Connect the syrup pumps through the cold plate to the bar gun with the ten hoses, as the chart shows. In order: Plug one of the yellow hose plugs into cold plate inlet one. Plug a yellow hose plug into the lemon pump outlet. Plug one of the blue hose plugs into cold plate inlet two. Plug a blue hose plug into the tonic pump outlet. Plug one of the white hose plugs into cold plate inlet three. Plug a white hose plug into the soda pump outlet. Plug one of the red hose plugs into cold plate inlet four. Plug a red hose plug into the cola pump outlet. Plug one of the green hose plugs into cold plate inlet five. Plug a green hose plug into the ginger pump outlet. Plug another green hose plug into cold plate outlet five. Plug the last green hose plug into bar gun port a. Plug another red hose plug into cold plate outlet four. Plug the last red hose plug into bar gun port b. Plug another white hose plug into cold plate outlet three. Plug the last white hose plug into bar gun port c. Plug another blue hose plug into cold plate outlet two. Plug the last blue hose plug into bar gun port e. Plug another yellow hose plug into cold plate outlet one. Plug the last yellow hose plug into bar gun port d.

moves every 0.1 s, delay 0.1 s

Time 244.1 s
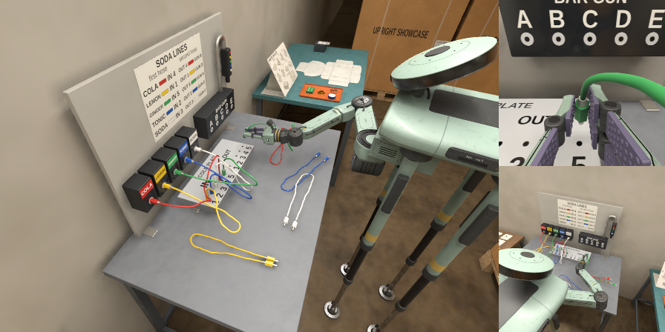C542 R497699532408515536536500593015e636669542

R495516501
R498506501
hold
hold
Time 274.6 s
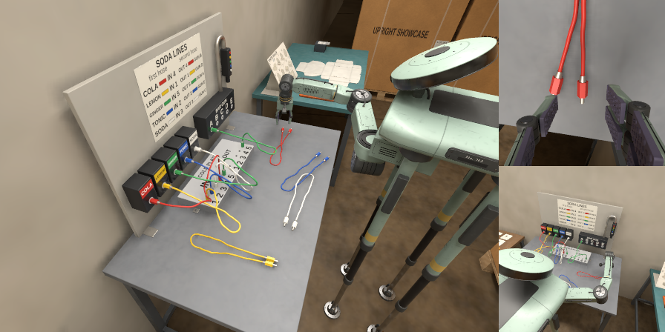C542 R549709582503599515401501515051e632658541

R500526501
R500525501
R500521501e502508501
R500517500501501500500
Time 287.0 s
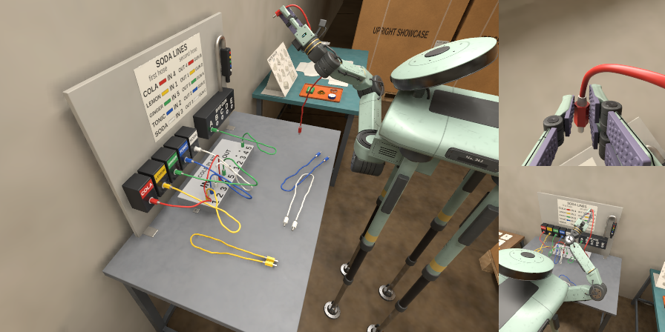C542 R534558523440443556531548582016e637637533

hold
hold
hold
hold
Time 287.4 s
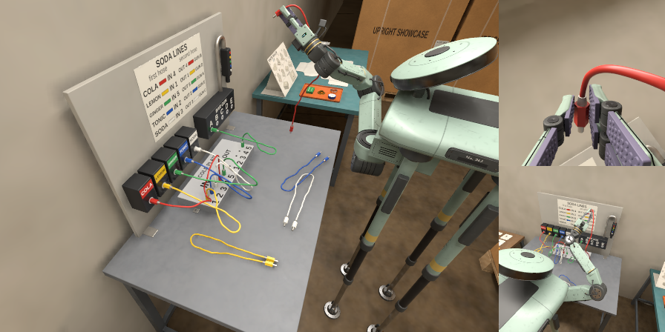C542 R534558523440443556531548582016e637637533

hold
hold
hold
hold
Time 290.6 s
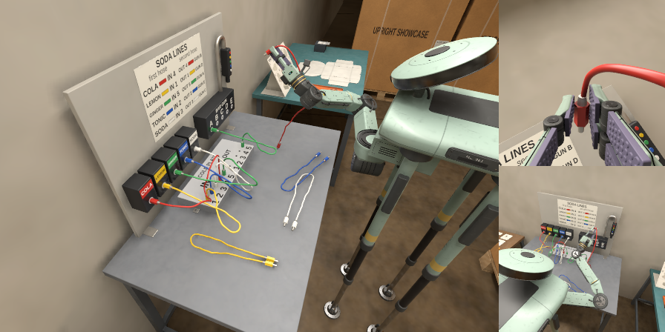C542 R526598539440443556531548582017e638666541

R493501513
R494505503500500498500
R494510496500501497500
R490519488499502494500
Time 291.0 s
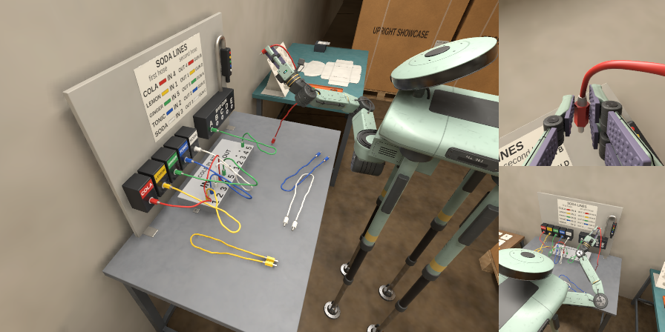C542 R522599543439444556532547582017e637667541

R484529483498503491500
R479540477498504487500e484485501
R476546474498504486500e477484501
R474550471499504484500e471484501
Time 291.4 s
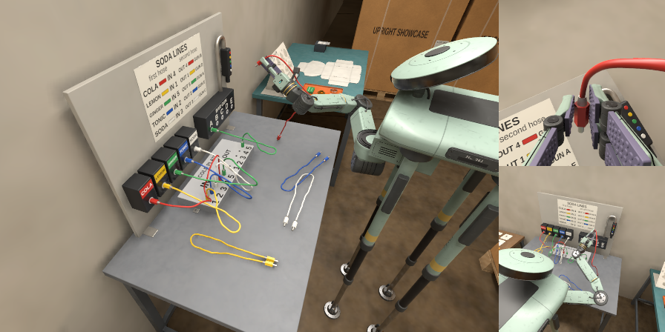C542 R517610537435452559540545580017e633664542

R474550472499504484500e466487501
R476550471498503484500e463490500
R477550470498503484500e460491499
R480550469498502484500e459493497
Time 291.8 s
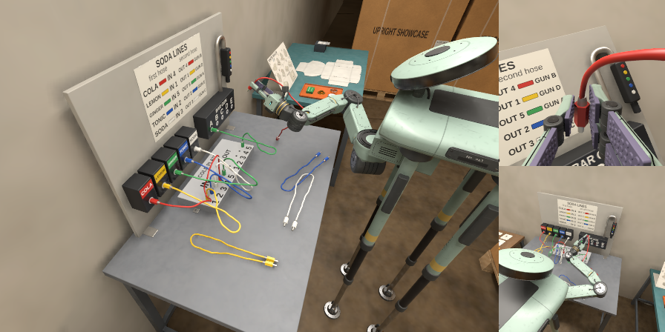C542 R506632525430468563553535577017e619659542

R483551467498502484500
R486551466499501483500
R488551465499501483500
R489551464499501484500
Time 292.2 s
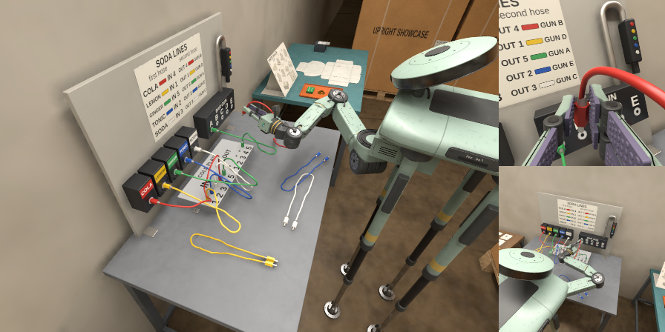C542 R498656509426488566563521575017e597658539

R490551464498500484500
R491553466498499483500
R492553470499499484500
R494557477499499487500
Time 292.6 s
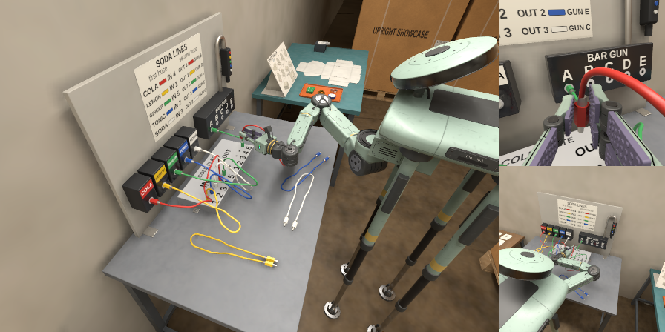C542 R494678494425507566566507575017e578663534

R495557488499499490500
R496551511499499494500
R496539534e526507514
R496523551
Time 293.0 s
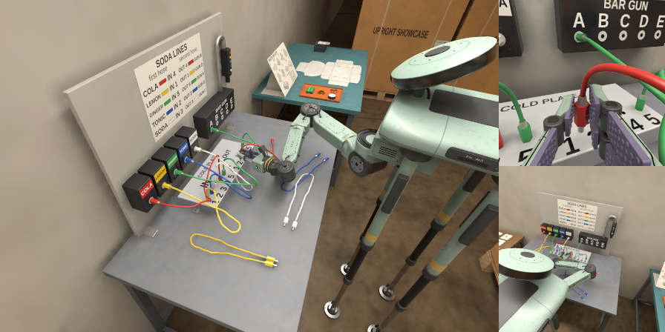C542 R492698491426515565566500575017e575670532

R495508557
R496500553
R497498544
R498498530
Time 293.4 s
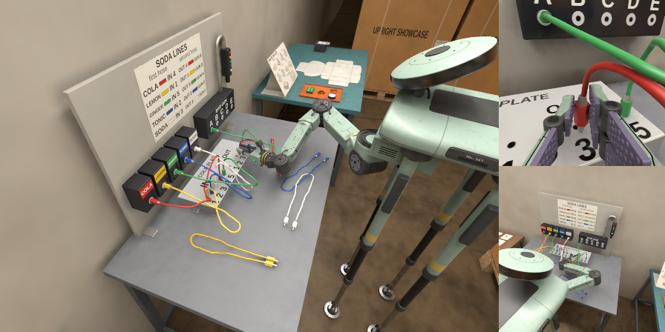C542 R490704515426516565566500575017e595667540

R498498519
hold
R500499502
hold
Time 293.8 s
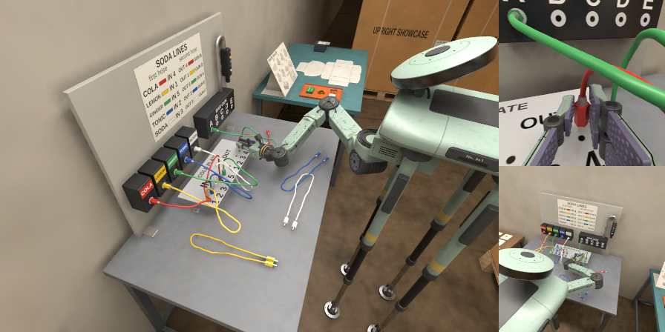C542 R489704522425516565566500575017e598666541

hold
hold
R500504500502500499500
R500507499503500498500
R500508499503500498500
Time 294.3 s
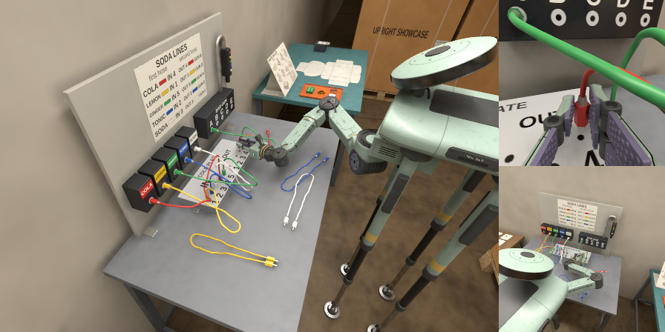C542 R490704522426515565566498575017e598666541

R500507500
R500506500
R500505500
R500505500
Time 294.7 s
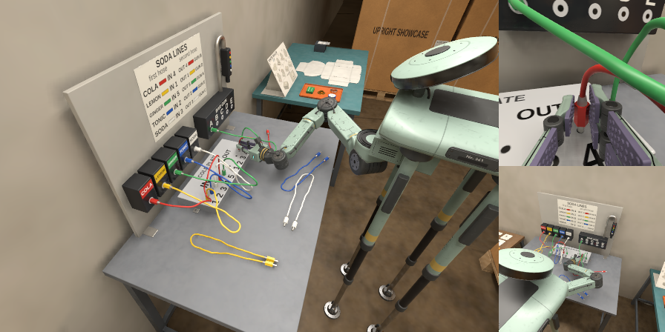C542 R490707522426515565566496575017e596668541

R500508501499500499500
R499511501498500498500
R499515501497500497500
R499516501496500496500
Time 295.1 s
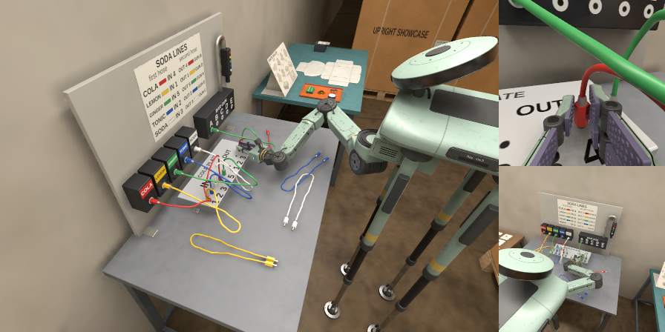C542 R489709522426516565566496575017e596669541

R499519502495500495500
R499517502496500495500
R499515502496500495500
R498515502496500494500
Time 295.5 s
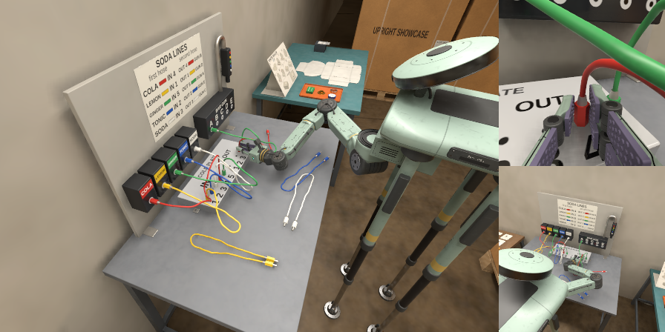C542 R489711522426518565566497575017e596670541

R498513502
R499507501499500499500
R501501500503500504500
R501499499
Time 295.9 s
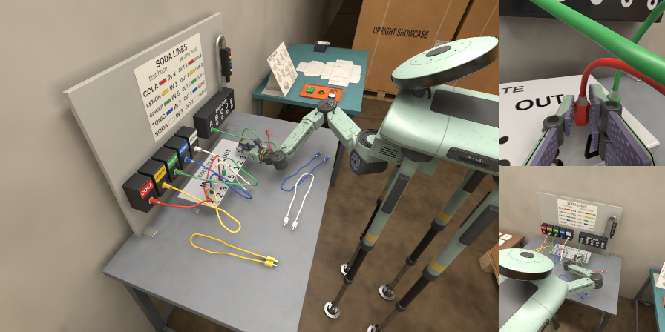C542 R489711522426519565566496575017e596669541

R500499500501500501500
hold
hold
R500499500501500501511
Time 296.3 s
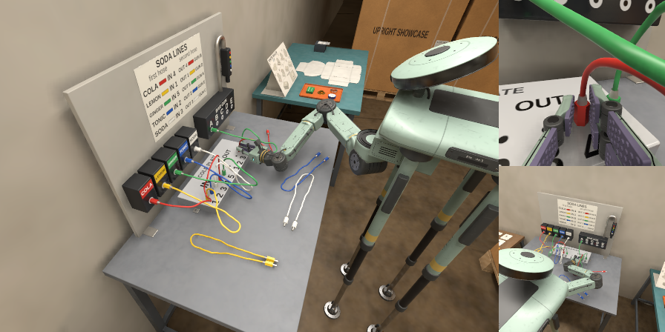C542 R489711522426516565566496575017e596670541

hold
hold
R500500500
R501500499
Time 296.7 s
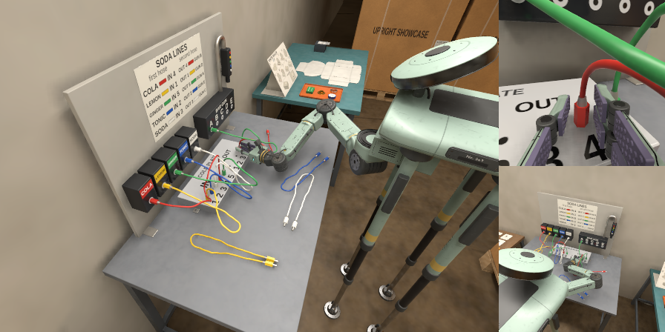C542 R489710522426515566566496575028e596670541

R504499496
R509498492499500499504
R519496484496500495500
R528495476491501490500e508488501
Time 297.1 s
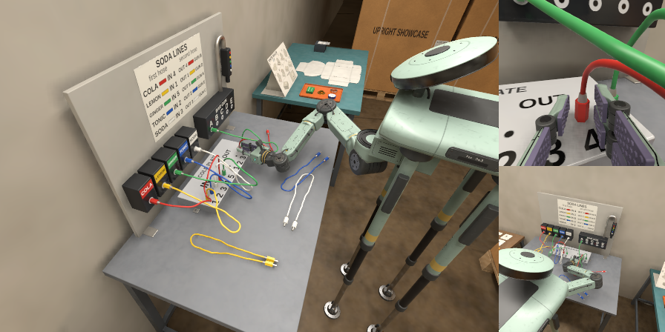C542 R494710518426519565566496575032e597669541

R534493471485503483500
R537490468479505476500
R535484470476507477500
R529477474474509483500e501476496
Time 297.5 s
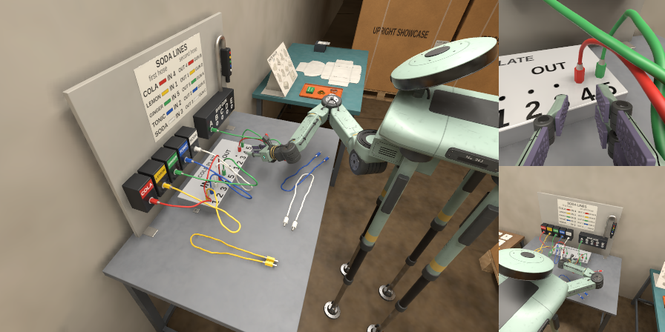C542 R507706507438550560568496573032e599664541

R519470482474516495500e503461494
R509466492475524507500e502470494
R503466500476528513500e505478495
R501468507477530514500e506485497
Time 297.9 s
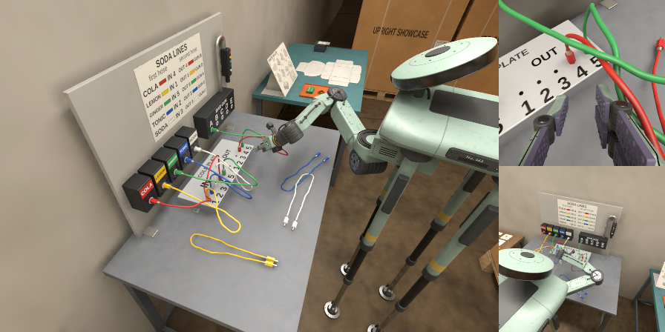C542 R514694501453572551584519551032e600654539

R503474517478531514500e511497501
R505485526479530513500e521497502
R506493532480531513500e525498503
R506496534481532512500e520506504
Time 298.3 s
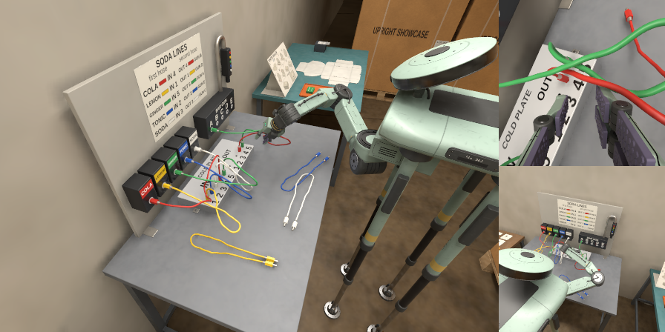C542 R515685509460579546589545501032e606650539

R506499533481532512500e515515505
R506500535482533511500e514515505
R507500534483533511500e516502501
R507500533484533510500e517494499
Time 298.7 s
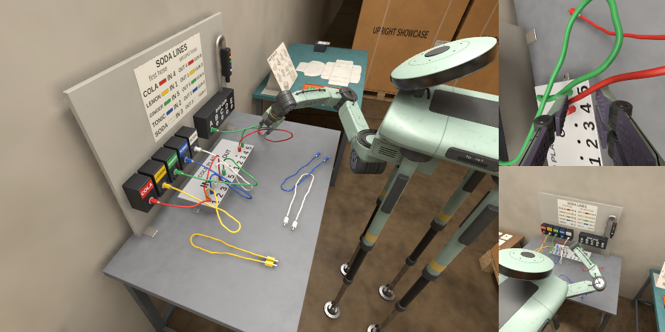C542 R518684523467585541569551449032e613654541

R507500535484535510500e512497499
R506500535485535509500e507505501
R506501534486535509500e504506501
R506500533487536508500
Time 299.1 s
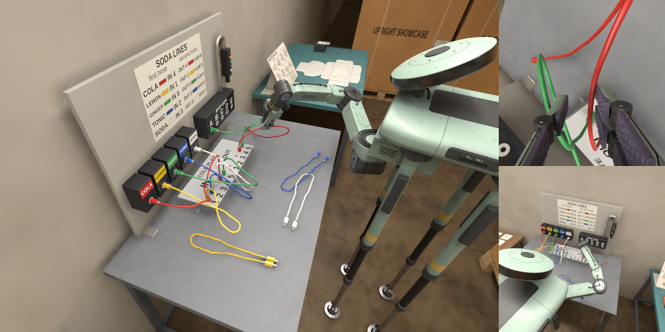C542 R520684538474590535526542413032e619654541

R507500533487536507500
R506500533488536507524
R506501534489537507500e502491498
R506502533490537506500e503483496
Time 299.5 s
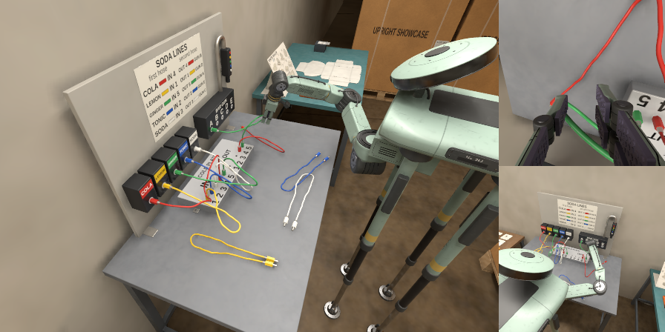C542 R523684552482594529473524407035e619657542

R507503534490538505500e497491498
R507507533491538505500e494500500
R506514530492537504500
R505518527493537503500
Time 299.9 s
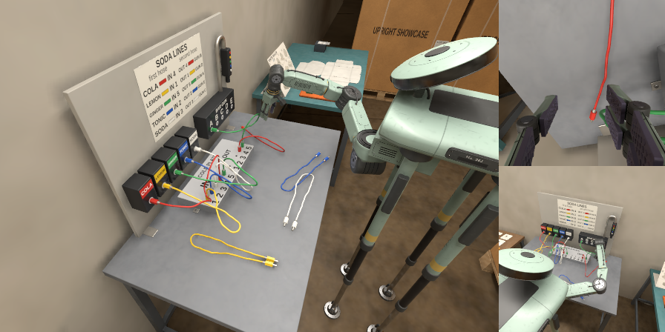C542 R526687566490597523426508433056e618653541

R504524521493538503500
R503529516494538502500e492511502
R503532511496530501500
R502532507498521501500
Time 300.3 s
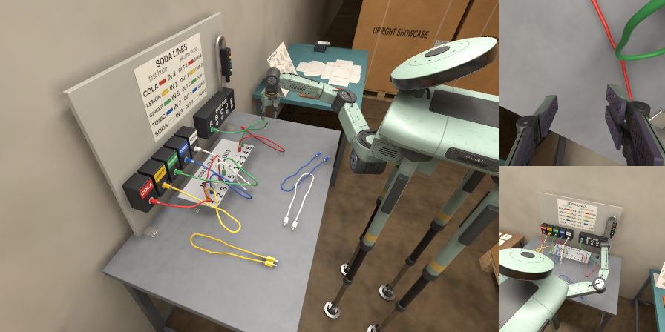C542 R527697575498599517402501481056e614658542

R501527503499511500500
R500519501500504500500
R499508499
hold
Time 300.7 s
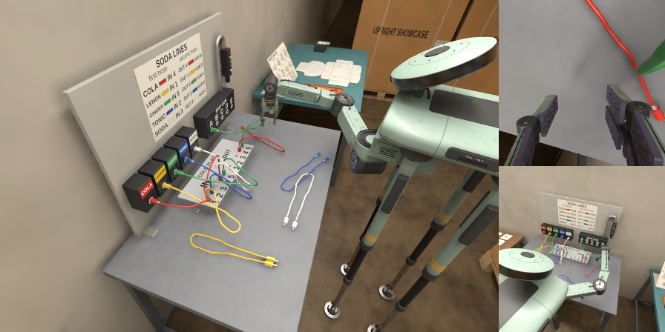C542 R528707576500599516400500495056e613664543

R500500500
hold
hold
hold
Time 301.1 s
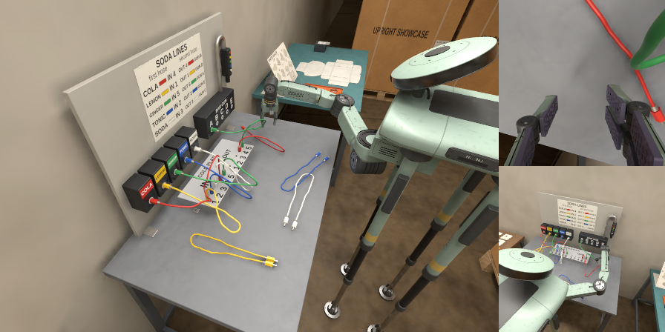C542 R528708576499599516400500495056e614664543

R500499500
hold
R500499500500500500476
R499497500
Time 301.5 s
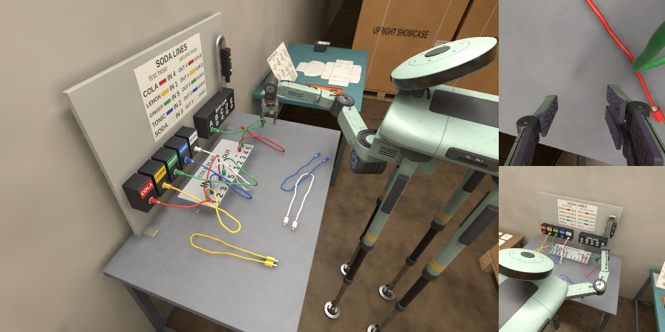C542 R528707576499599516400500495056e614664543

R498492501
R489488504500494500504
R478486508500487500500e477491497
R465487513499480500500e463490494
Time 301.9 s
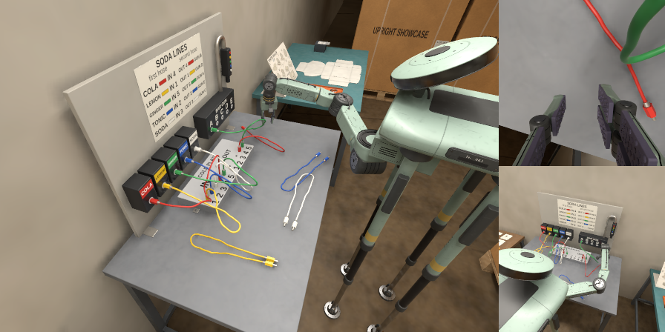C542 R523703577498599515401500486042e609662542

R456489517500474500500e452492491
R452494518501472500500e447497487
R451499518501472501500e444498482
R460509515501479501500
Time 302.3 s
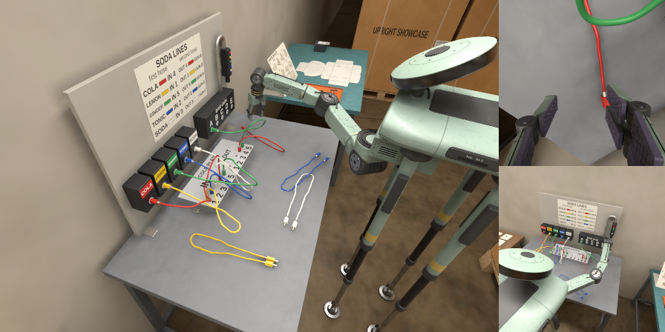C542 R506700584494599513411500454056e593660539

R472517511502487501500
R485519506502494501500
R494516503
R499509501
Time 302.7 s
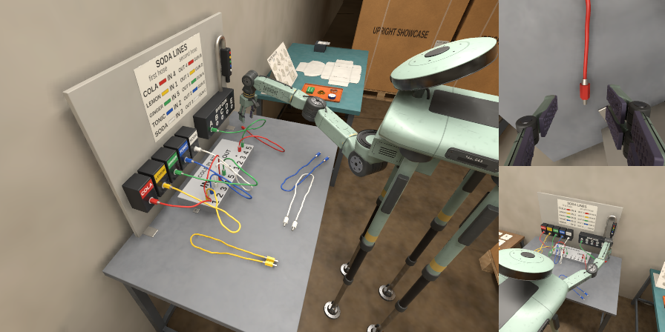C542 R496706587491599512420500440057e577662533

hold
hold
R499506501500500500476
R497513502
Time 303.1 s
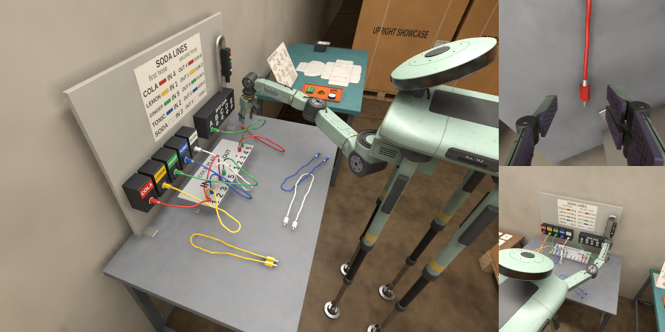C542 R496707587490599513420500440057e578663533

R496521503
R495525503500499500500
R496525502
R497522501
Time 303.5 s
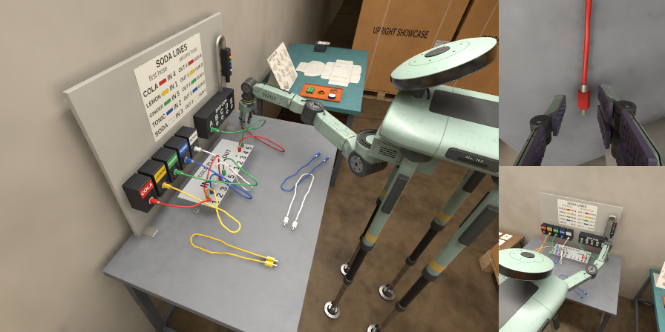C542 R494718589491599512421500439032e576669533

R499517500
R500513500
R500509501
R500506500
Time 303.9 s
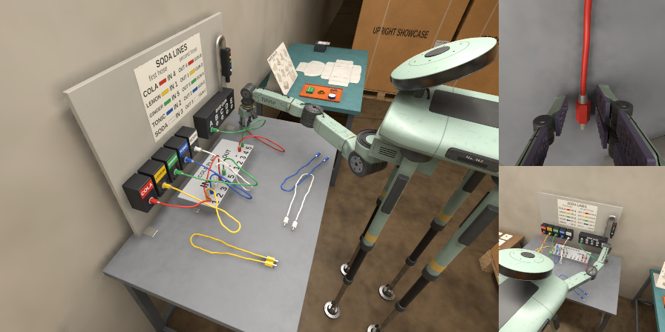C542 R494724589490599513421500439033e576672533

R500503500
hold
R500502500500500499467
hold
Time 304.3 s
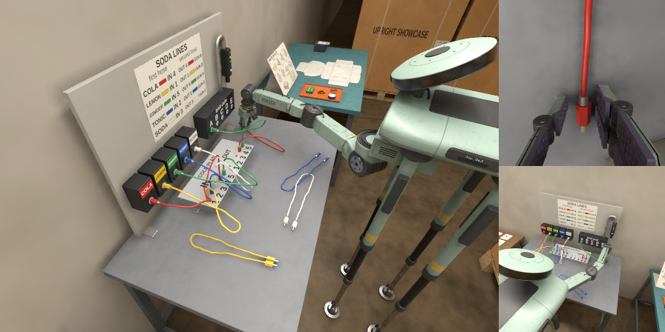C542 R494724589490599512421500439032e576672533

R500502500
R501502501500500500500
hold
hold
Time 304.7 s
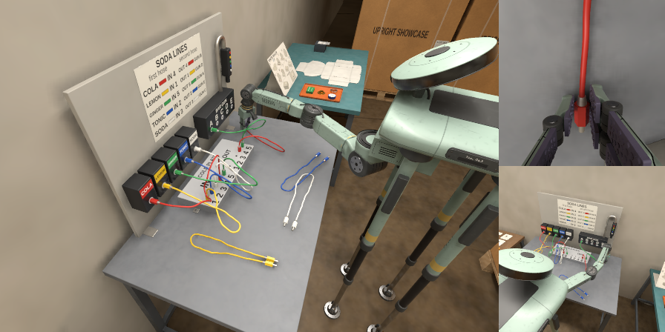C542 R494724589490599512421500439017e576672533

hold
hold
hold
hold
R502496500e502494501
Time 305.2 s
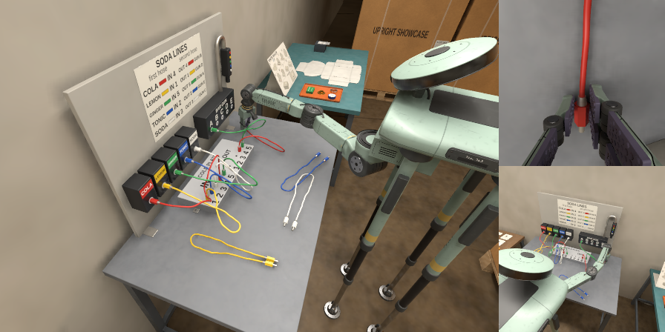C542 R494724589490599512421500439017e576672533

R505489499
R512476497
R521466495
R535462493
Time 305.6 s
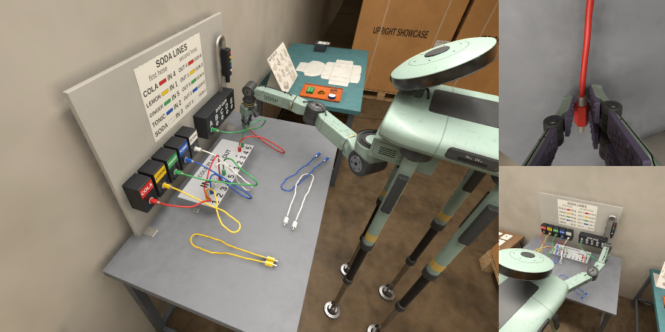C542 R497717588490599513421500439017e579669535

R546464492e554484516
R555466491499498500500e559484515
R555468489498496499500e557486508
R550463485498493499500e549486504
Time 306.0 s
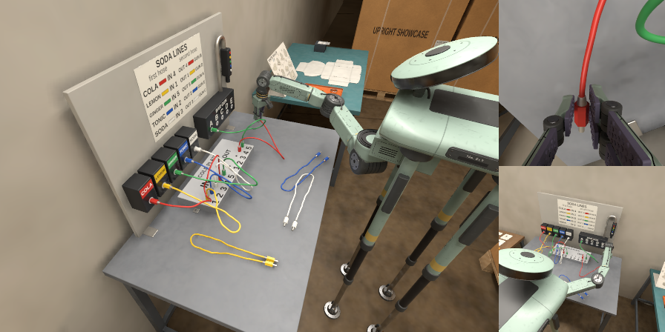C542 R520701584490599513423500437017e607662542

R540456480498492499500e538481499
R524448475499491499500e520475496
R509444470499491499500e506471493
R497446465499491499500
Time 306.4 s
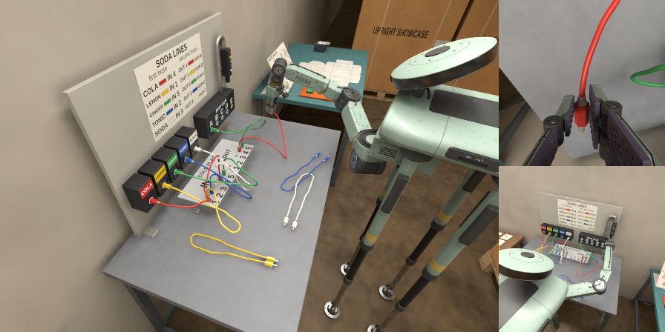C542 R531684576489599511430500429017e618655542

R491451459499491499500
R487463450500491499500
R482477443500491499500e488485494
R474490444499491500500e481490495
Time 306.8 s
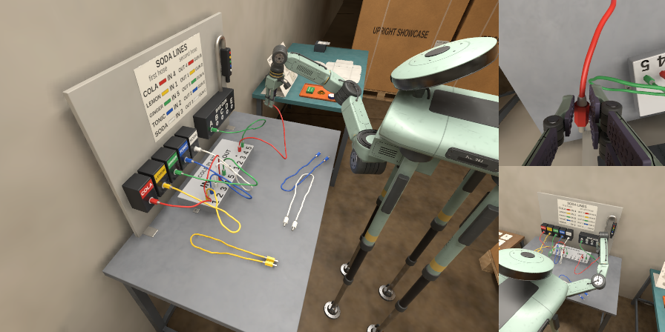C542 R526665554488599510440501420017e614644538

R465497448499491500500e471494495
R454500456499491500500e458496493
R446500466500492500500e450496488
R441501473500492501500e446497484
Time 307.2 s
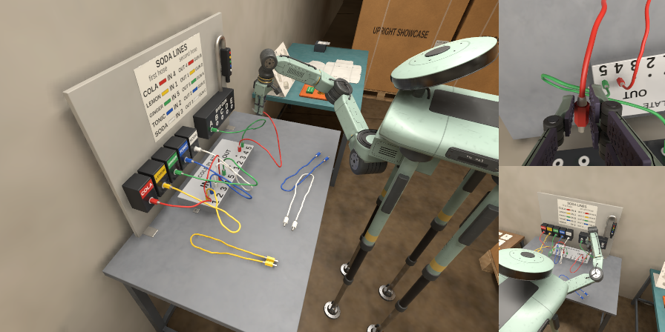C542 R511664537488599508450501414017e603642536

R439503476500491501500e445499480
R442511482500491501500e449503480
R449520489501492501500e458509482
R459528498501495502500e468513488
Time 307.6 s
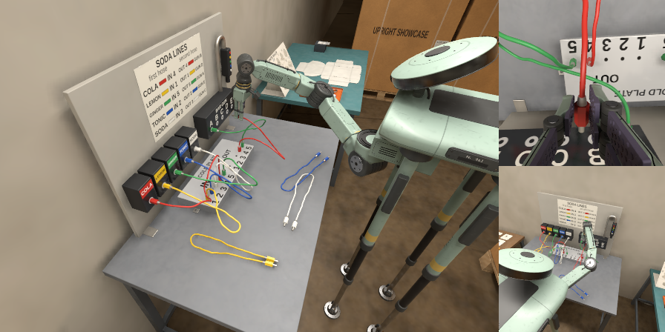C542 R487667528487599506461500408017e580642528

R469531505
R481523508500499501500
R489514506
R495507504
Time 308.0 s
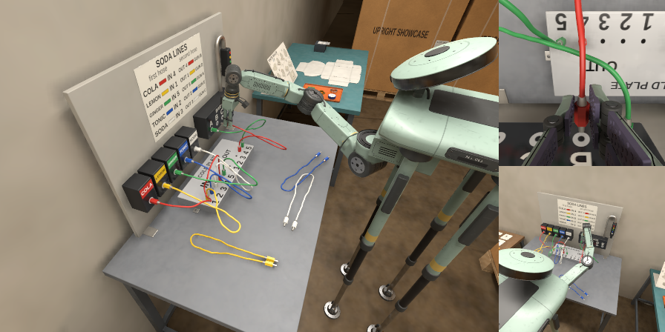C542 R475678529486599505464500407017e569647524

hold
hold
hold
hold
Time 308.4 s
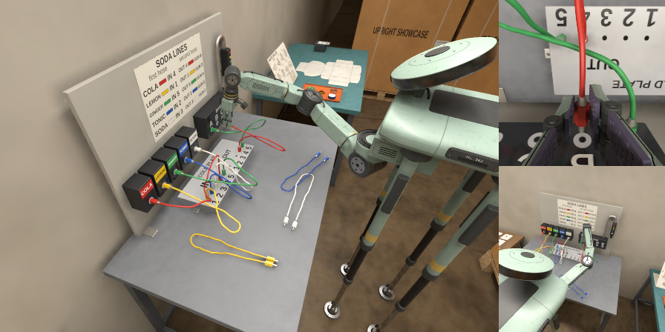C542 R474679530486599506464500407017e568648524

hold
hold
R496499501
R492499502500499500500
R492500502
